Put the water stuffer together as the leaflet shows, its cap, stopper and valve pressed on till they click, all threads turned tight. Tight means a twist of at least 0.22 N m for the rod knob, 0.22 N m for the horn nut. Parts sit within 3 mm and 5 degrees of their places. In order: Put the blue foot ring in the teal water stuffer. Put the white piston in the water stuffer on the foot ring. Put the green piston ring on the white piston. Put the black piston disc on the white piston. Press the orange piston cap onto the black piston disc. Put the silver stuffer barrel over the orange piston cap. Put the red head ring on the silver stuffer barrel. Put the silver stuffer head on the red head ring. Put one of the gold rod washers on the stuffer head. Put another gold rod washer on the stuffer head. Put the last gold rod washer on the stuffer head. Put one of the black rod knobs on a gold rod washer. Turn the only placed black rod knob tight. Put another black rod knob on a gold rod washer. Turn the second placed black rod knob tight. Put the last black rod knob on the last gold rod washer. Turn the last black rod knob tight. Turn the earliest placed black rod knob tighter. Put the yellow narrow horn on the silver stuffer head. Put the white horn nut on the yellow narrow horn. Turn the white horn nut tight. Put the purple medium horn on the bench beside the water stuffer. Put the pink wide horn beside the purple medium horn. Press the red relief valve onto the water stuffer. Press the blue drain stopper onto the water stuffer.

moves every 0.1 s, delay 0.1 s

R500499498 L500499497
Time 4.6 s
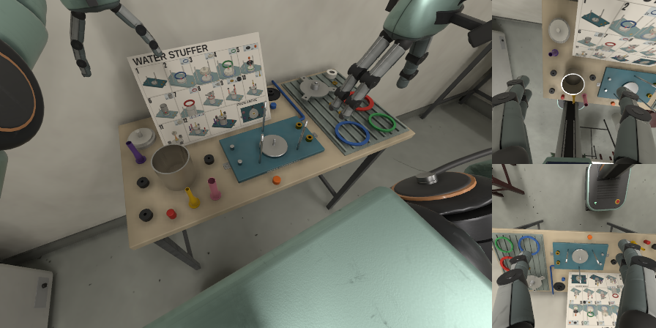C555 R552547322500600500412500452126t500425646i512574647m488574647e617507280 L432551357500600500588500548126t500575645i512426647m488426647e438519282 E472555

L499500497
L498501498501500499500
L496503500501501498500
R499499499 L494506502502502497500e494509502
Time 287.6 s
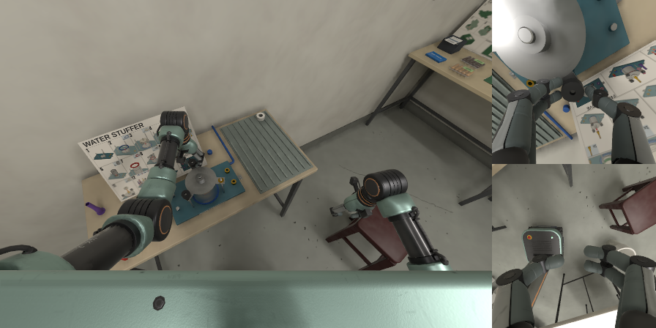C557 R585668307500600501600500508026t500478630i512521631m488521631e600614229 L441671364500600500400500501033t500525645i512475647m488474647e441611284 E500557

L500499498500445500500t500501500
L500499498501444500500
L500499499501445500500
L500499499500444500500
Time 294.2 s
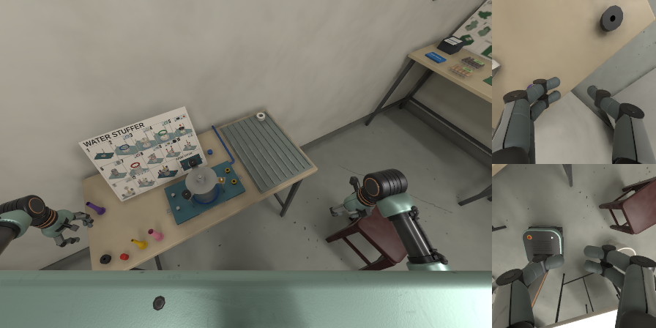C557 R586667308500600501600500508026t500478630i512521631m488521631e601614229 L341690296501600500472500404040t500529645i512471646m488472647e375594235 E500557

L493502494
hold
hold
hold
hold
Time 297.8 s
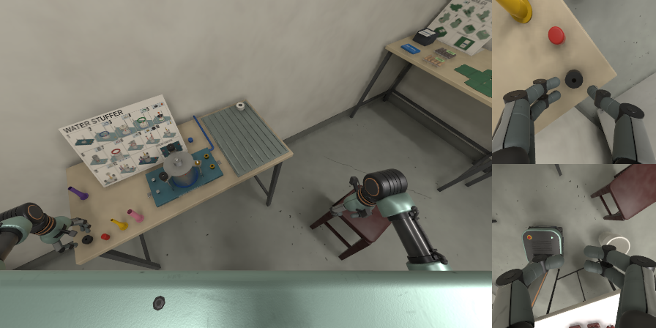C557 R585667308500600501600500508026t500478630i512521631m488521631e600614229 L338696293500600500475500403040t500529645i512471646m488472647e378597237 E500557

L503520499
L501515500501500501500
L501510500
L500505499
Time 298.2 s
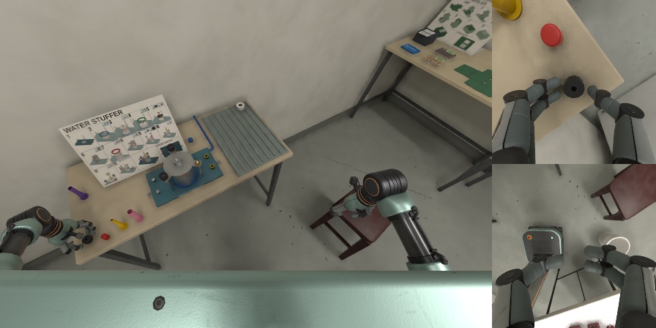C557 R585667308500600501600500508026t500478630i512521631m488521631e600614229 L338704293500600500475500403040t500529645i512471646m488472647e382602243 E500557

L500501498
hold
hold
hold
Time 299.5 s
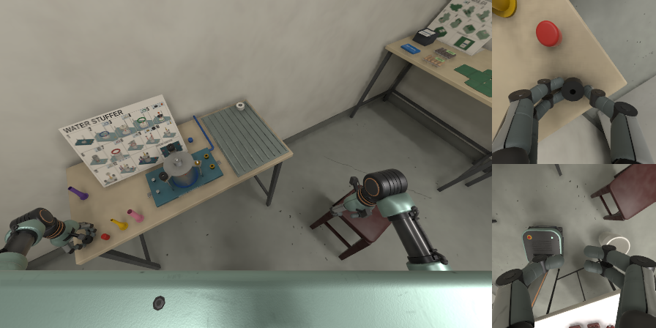C557 R585667308500600501600500508026t500478630i512521631m488521631e600614229 L338705293500600500475500403026t500521645i512477646m488479646e383602243 E500557

Lt500484494i500512497m500512496
hold
hold
L505493503i500512496
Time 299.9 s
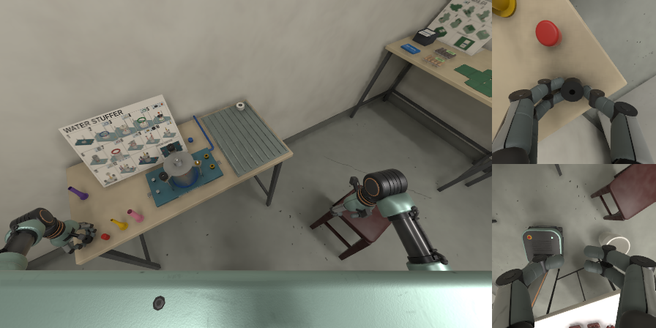C557 R585667308500600501600500508026t500478630i512521631m488521631e600614229 L338705293500600500475500403024t500520645i512478646m488480646e383602243 E500557

L511483510
L520476518
L529474527
L534475532
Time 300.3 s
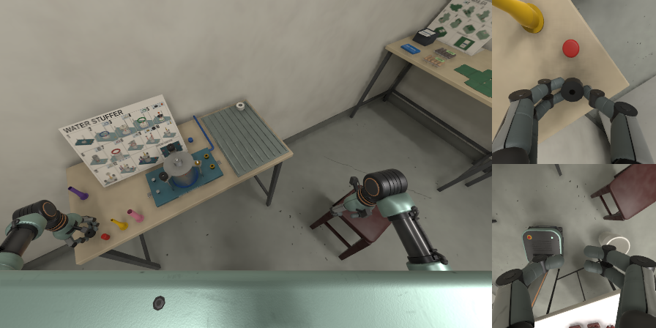C557 R586667308500600501600500508026t500478630i512521631m488521631e601614229 L345698299500600500475500403024t500520645i512478646m488480646e381601240 E500557

L535476534
L535476534
L535476534
L534477533500501499500
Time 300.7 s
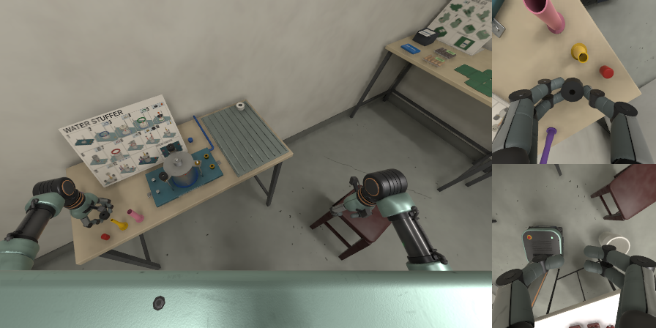C557 R585667308500600500600500508026t500478630i512521631m488521631e600614229 L359688314499600500475500403024t500520645i512478646m488480646e383603242 E500557

L534476532
L535476533
L535476533
L535476533
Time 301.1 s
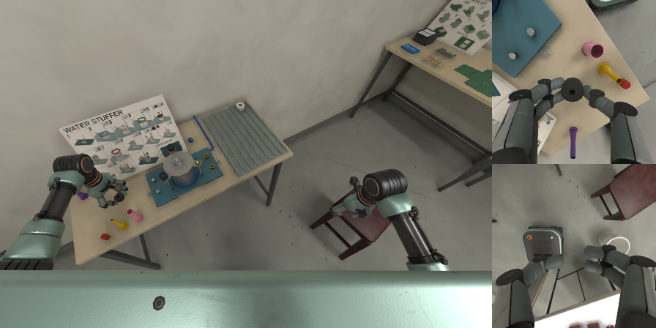C557 R585667308500600501600500508026t500478630i512521631m488521631e600614229 L376677331500600500474500403023t500520645i512478646m488480646e391608253 E500557

L537476533
L538478531
L538479530
L540480530
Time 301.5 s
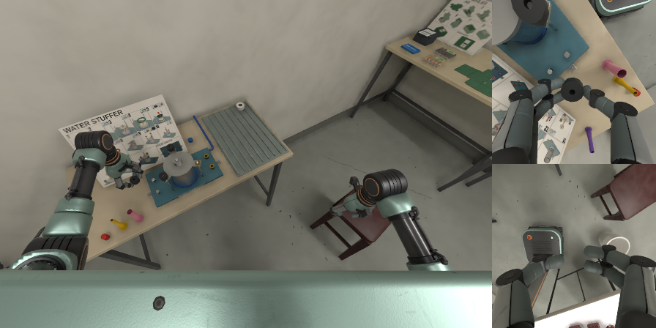C557 R585667307500600501600500508026t500478630i512521631m488521631e600614229 L390669343500600500474500403023t500520645i512478646m488480646e400611262 E500557

L542482529
L543484526
L545487524
L547490521
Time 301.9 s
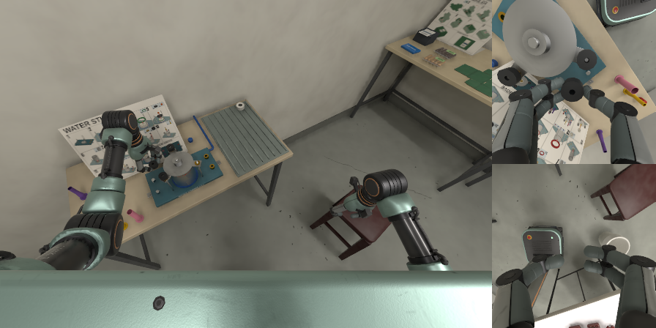C557 R585667307500600501600500508026t500478630i512521631m488521631e600614229 L408661356500600500474500403023t500520645i512478646m488480646e414612275 E500557

L551494517
L548497514500500500500
L543498511
L537498510
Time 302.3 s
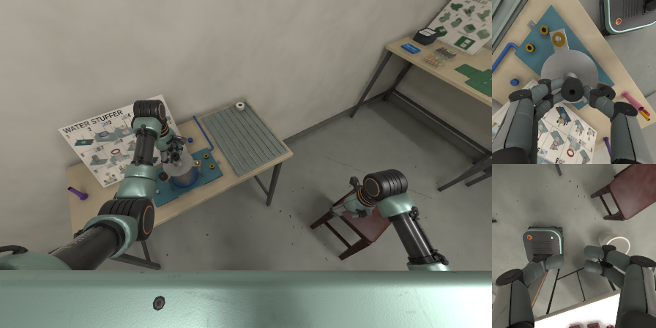C557 R585668307500600501600500508026t500478630i512521631m488521631e600614229 L429659364500600500474500403023t500520645i512478646m488480646e430611284 E500557

L529500507
L518504504
L507508501
L501509499
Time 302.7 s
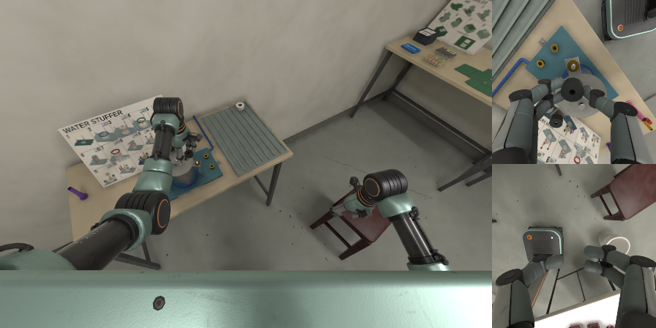C557 R585668307500600501600500508026t500478630i512521631m488521631e600614229 L440661367500600500474500403023t500520645i512478646m488480646e440609287 E500557

L498507499
L499505499
L499502499
hold
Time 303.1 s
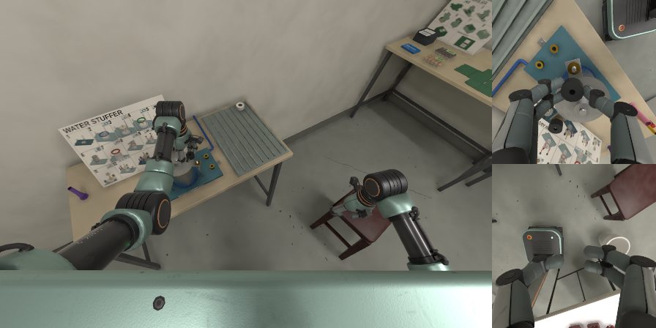C557 R585667307500600501600500508026t500478630i512521631m488521631e600614229 L440664367500600500474500403023t500520645i512478646m488480646e440609287 E500557

hold
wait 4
L499500498
hold
hold
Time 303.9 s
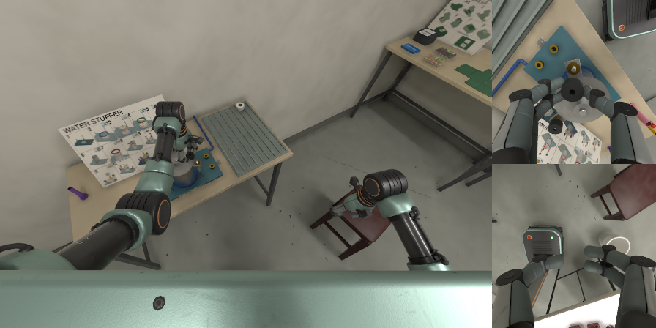C557 R585668307500600501600500508026t500478630i512521631m488521631e600614229 L440664367500600500474500403023t500520645i512478646m488480646e440609287 E500557

L499499499
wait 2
L502499498
L504500498
L505500497
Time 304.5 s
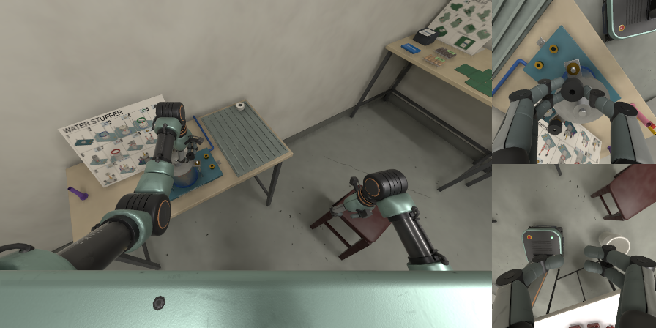C557 R585667307500600501600500508026t500478630i512521631m488521631e600614229 L441664366500600500474500403023t500520645i512478646m488480646e440609287 E500557

L505500497
L505500497
L505501498
L505501498
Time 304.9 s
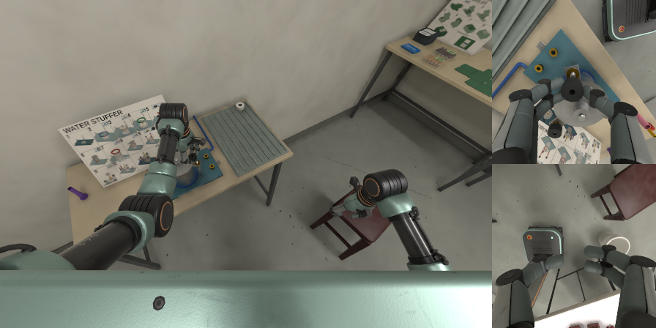C557 R585668307500600501600500508026t500478630i512521631m488521631e600614229 L443665366500600500474500403023t500520645i512478646m488480646e441609286 E500557

L504501498
L503502498
L502503498
L501504498
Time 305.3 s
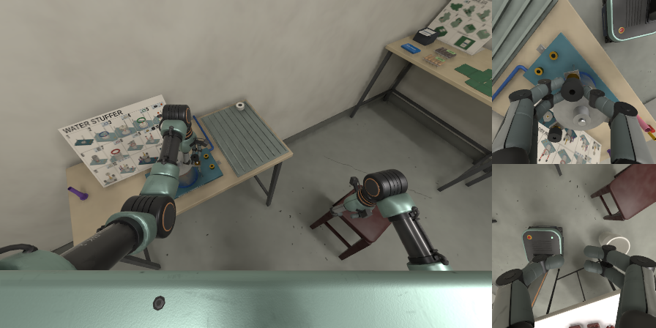C557 R585668307500600501600500508026t500478630i512521631m488521631e600614229 L445666365500600500474500403023t500520645i512478646m488480646e443610285 E500557

L500505499
L499505499
L499504499
L499505499
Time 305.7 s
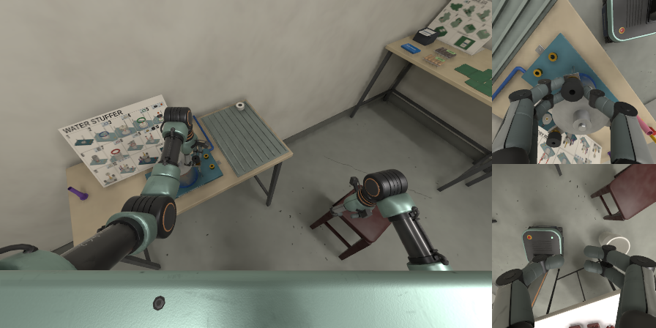C557 R585668307500600501600500508026t500478630i512521631m488521631e600614229 L445669365500600500474500403023t500520645i512478646m488480646e443610286 E500557

L499504499
L499503499
hold
hold
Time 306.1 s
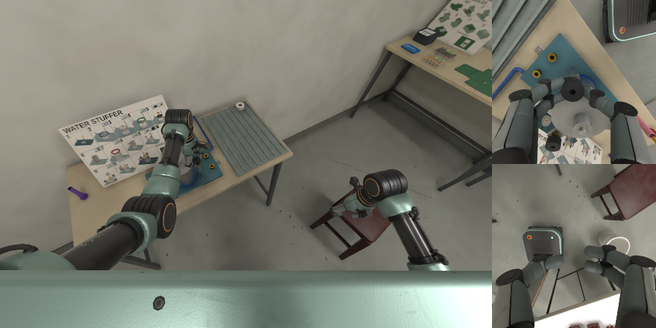C557 R585668307500600501600500508026t500478630i512521631m488521631e600614229 L445670365500600500474500403023t500520645i512478646m488481646e443610286 E500557

hold
L498501499499511500500
L498501499500524500500t500487495m500510497
L498501500500538500500
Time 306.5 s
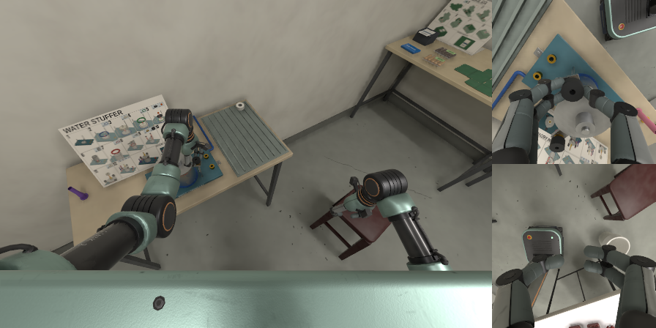C557 R585668307500600501600500508026t500478630i512521631m488521631e600614229 L445670366500600500463500407023t500520645i512478646m488481646e443610286 E500557

L498501500500549500500
L498501500500555500500t500487496m500509498
L498501500500557500500i500511497
L498501500500555501500t500488496m500509497
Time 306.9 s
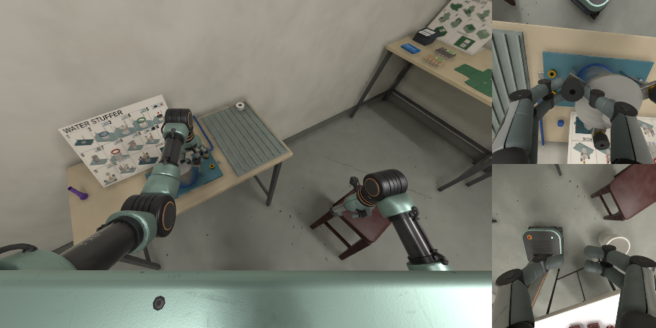C557 R585668307499600501600500508026t500478630i512521631m488521631e600614229 L445670366501600500411500455023t500520645i512478646m488481646e443609286 E500557

L498501500500556501500
L498501500500556500500
L498501500500556500500
L498501500500556500500
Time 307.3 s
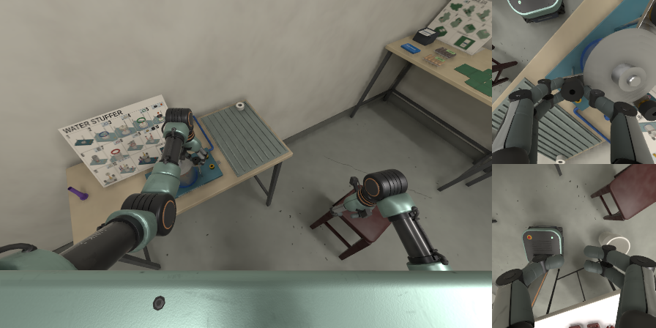C557 R585668307499600501600501508026t500478630i512521631m488521631e600614229 L445670367500600500407500536023t500520645i512478646m488481646e443609287 E500557

L498501500500555500500
L498501500500553500500
L498501500500549500500
L497501499501530501500
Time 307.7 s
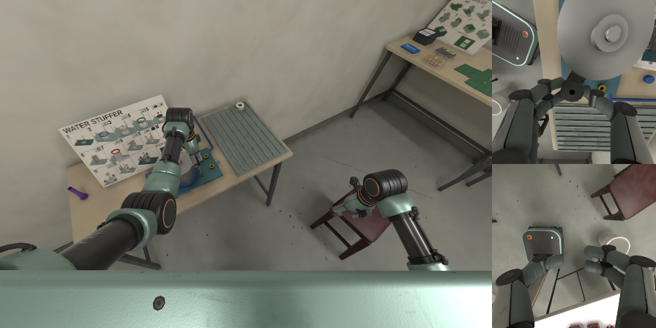C557 R585668307499600501600500508026t500478630i512521631m488521631e600614229 L446670367501600499460501591023t500520645i512478646m488480646e443608288 E500557

hold
L497501500500502500500
hold
hold
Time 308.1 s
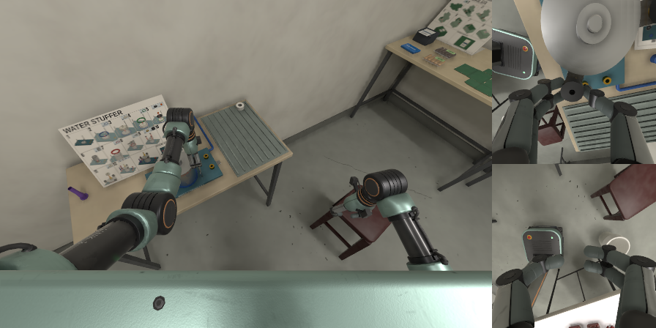C557 R585668307499600501600500508026t500478630i512521631m488521631e599614229 L446670367500600499477501597023t500520645i512478646m488480646e443609288 E500557

L499500499500500500500
hold
L498500500
hold
Lt500490497i500510497m500508498
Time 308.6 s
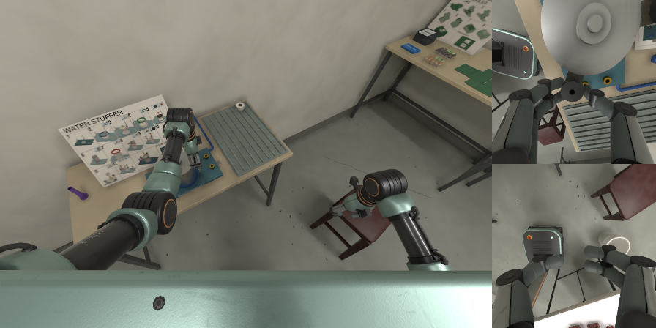C557 R585668307499600501600500508026t500478630i512521631m488521631e600614229 L446670367500600499477501597023t500520645i512478646m488480646e443608288 E500557

L497500499501497500500t500496499i500504499m500503499
L497500499501491500500t500501500i500499500m500499500
L496500499500479501500t500502500i500498500m500498500
L497500499500466501500t500503500i500497500m500497500
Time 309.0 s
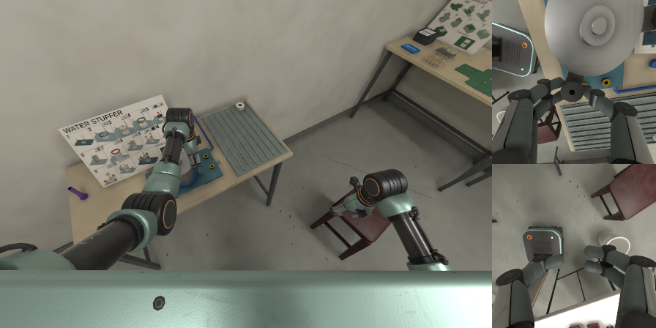C557 R585668307499600501600500508026t500478630i512521631m488521631e600614229 L445670366500600499461501592027t500521645i512476646m488478646e443609287 E500557

L498499499500455500500t500503500i500497500m500498500
L499498498501448500500
L499498498500445500500i500501500
L499498497500445500500
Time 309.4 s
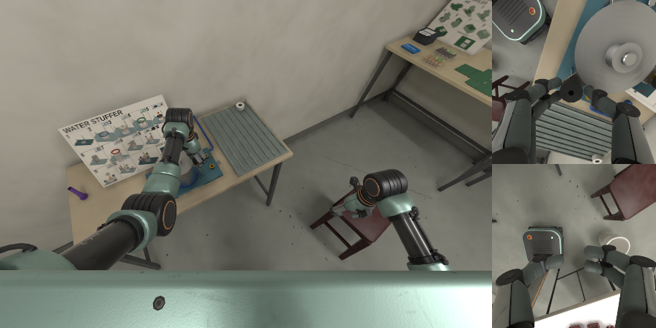C557 R585667307500600501600500508026t500478630i512521631m488521631e600614229 L445670366500600500414500552033t500524645i512474646m488475647e443609286 E500557

L499498498500444500500t500502500
L500499498500444500500m500499500
L500499498500444500500t500502500i500499500
L500499498500444500500
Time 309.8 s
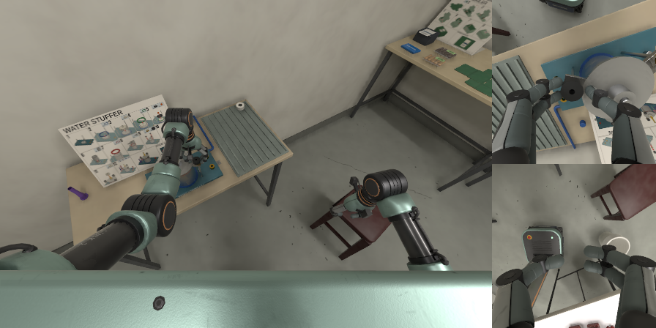C557 R585667307500600501600500508026t500478630i512521631m488521631e600614229 L445670366500600500404500471033t500526645i512475646m488475646e443609286 E500557

L499499498500445500500
L500499499500444500500
L500499499500444500500
L500499499500445500500
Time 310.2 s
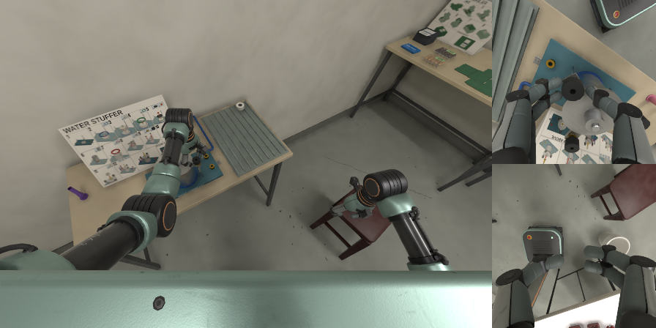C557 R585667307500600501600500508026t500478630i512521631m488521631e600614229 L445670366500600499456500410035t500527645i512474646m488475646e443609286 E500557

L500499499500444500500
L500499499500445500500
L500499499500446500500
L500499499500444500500
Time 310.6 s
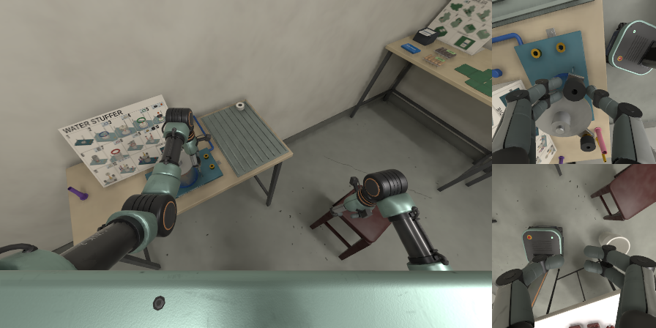C557 R585667307500600501600500508026t500478630i512521631m488521631e600614229 L446670366500600499547499412035t500527645i512474646m488475646e443609286 E500557

L500499499500445500500
L500499499500445501500
L499499499500446501500
L499499499501444500500
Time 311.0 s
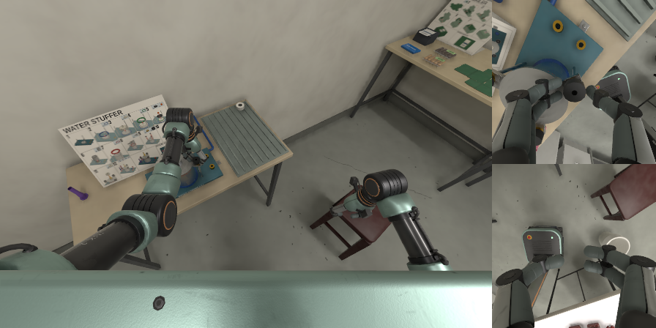C557 R585667307500600501600500508026t500478630i512521631m488521631e600614229 L446670366500600499593500464035t500527645i512474646m488475646e444609286 E500557

L499500499501445500500
L499500499500444500500
L499499500500445500500
L499499500500445500500
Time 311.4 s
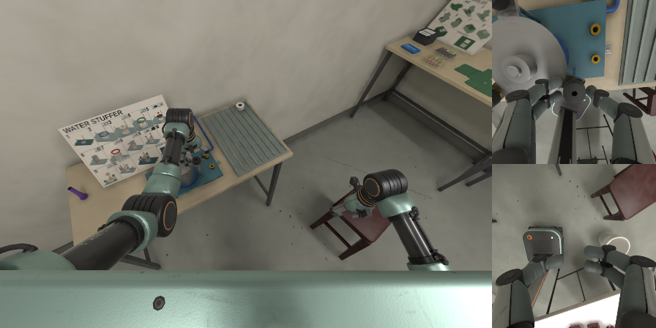C557 R585667307500600501600500508026t500478630i512521631m488521631e600614229 L446670366500600500589500545035t500527645i512474646m488475646e443609286 E500557

L499499499500445500500
L499499499500448500500
L499499499500465500500
L499499499500487500500
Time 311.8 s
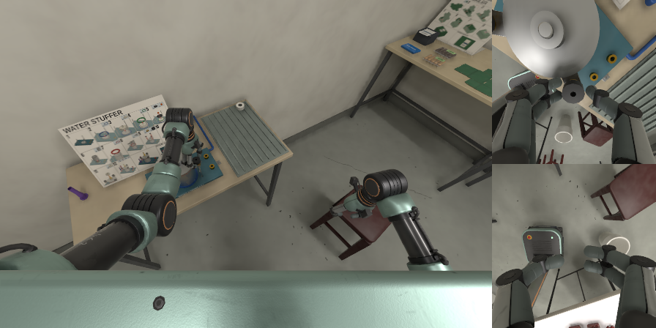C557 R585668307500600501600500508026t500478630i512521631m488521631e600614229 L445670366500600500530500596035t500527645i512474646m488475646e443609286 E500557

L500499499500497500500
hold
hold
L499499499500503500500t500498500i500502500m500502500
